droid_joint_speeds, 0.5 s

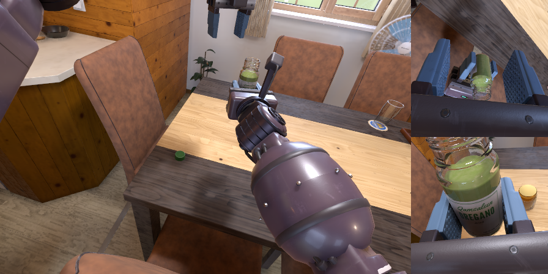R joints 114 14 -66 69 -156 21 -122, 745 341 347, 49 87 -9, 87 -49 0, 42. L joints -23 145 51 53 128 -99 84, 739 446 453, 0 -1 -100, 98 -18 0, 60. Torso joints 125. Camera 414 0 587, 43 62 -66, 87 -49 10

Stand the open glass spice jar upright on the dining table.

[-0.01, 0.00, 0.01, 0.00, 0.00, 0.00, -0.01, 0.65, -0.29, 0.03, 0.69, 0.30, -0.28, -0.04, 0.54, 0.36, 0.001]
